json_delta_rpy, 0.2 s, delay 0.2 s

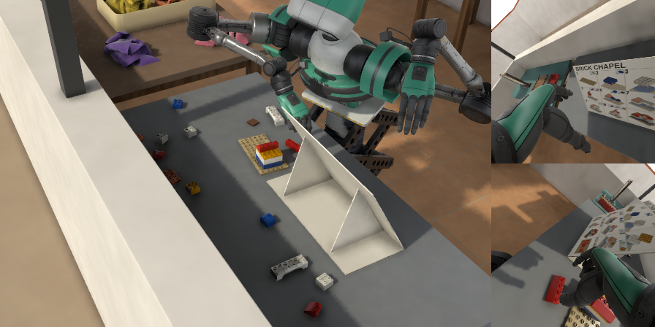R 336 52 80, -6 1 -100, 21 98 -1, 43, tips 15 7 125, 15 87 126, 6 44 73, -10 41 65, -22 39 59. L 390 423 337, 0 0 -100, -91 -42 0, 96, tips 15 12 123, 21 -106 124, 4 -106 125, -13 -107 122, -28 -104 102. Base. Camera 1584 971 1189, -57 -53 -63, -68 73 0

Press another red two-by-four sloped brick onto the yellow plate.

{"right": {"position": {"x": -0.7, "y": -1.8, "z": -5.6}, "rotation": {"roll": 0.2, "pitch": 0.0, "yaw": 0.9}, "grip": 0.52}}
